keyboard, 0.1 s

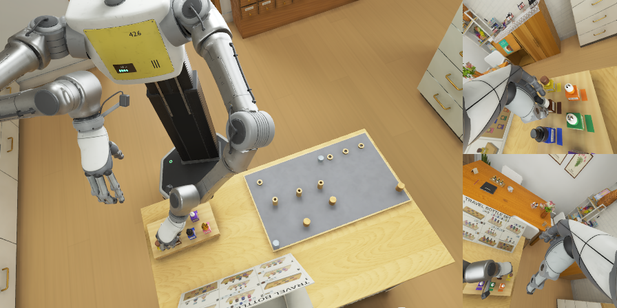R -376 706 369, 0 100 0, 5 0 -100, 104, tips 9 -10 133, 25 112 135, 7 113 135, -11 113 131. L -367 1165 343, -1 100 1, 68 0 74, 27, tips 15 -29 134, 26 -72 135, 6 -72 135, -11 -45 64. Base. Camera 1253, -11 86 50, 99 13 0

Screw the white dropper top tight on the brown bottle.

L> q12 ring 0 1 2
